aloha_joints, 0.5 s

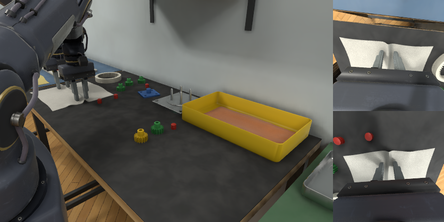R joints -46 86 19 43 -33 72 -21, 418 288 834, 0 -1 -100, -100 6 0, 25. L joints 46 35 17 92 -36 49 -102, 428 469 834, 0 0 -100, 100 -5 0, 26. Torso joints 497. Base. Camera 60 -515 1144, 64 65 -41, 71 -71 -1
[0.797, 0.604, 0.294, 1.606, -0.633, 0.852, -1.786, 0.24, -0.798, 1.499, 0.325, 0.743, -0.580, 1.262, -0.362, 0.23, 0.497, 0.000, 0.000, 0.000]

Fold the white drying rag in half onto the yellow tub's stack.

[0.796, 0.612, 0.292, 1.602, -0.635, 0.848, -1.786, 0.24, -0.797, 1.510, 0.323, 0.739, -0.581, 1.254, -0.364, 0.22, 0.497, 0.000, 0.000, 0.000]
